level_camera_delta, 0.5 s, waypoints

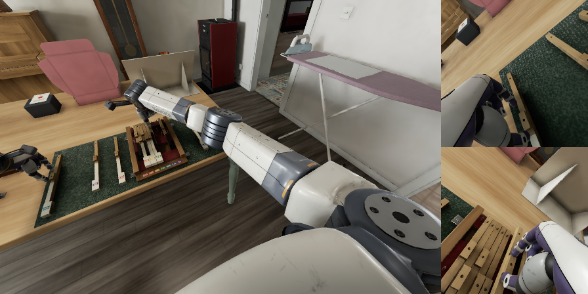R -339 445 579, -1 100 1, -47 -2 88, 16, tips 15 26 124, 15 68 125, 7 45 62, -10 43 56, -21 42 54. L -661 489 336, -1 100 1, 46 1 -89, 28, tips 15 -17 124, 15 -76 126, 6 -44 74, -10 -40 66, -21 -39 60. Base. Camera 1299, 0 72 69, 100 0 0

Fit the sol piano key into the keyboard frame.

R500505500500500500485t501510498i501491498m500499501r500500500l501500501 L500512500500500500499t500500500i500500500m500500500r500500500l500500500 B500500500
